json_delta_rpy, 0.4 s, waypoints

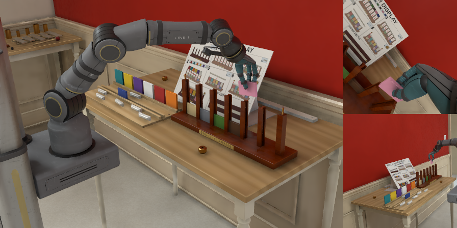R 530 -325 1005, 4 -11 -99, 100 0 4, 5, tips 10 30 105, 17 47 106, 3 48 106. Base. Camera -408 -1139 1461, 56 72 -41, 78 -63 -5

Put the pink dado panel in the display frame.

{"arm": {"position": {"x": 6.6, "y": -19.3, "z": -19.3}, "rotation": {"roll": -0.7, "pitch": -0.3, "yaw": -0.1}, "grip": 0.00, "thumb": {"thumb_x": -0.4, "thumb_y": 5.4, "thumb_z": -1.4}, "index": {"index_x": -0.1, "index_y": -1.9, "index_z": -0.6}, "middle": {"middle_x": 0.2, "middle_y": -1.7, "middle_z": -0.8}}, "base": {"forward": 0.1, "left": 0.2, "turn_left": 0.0}}
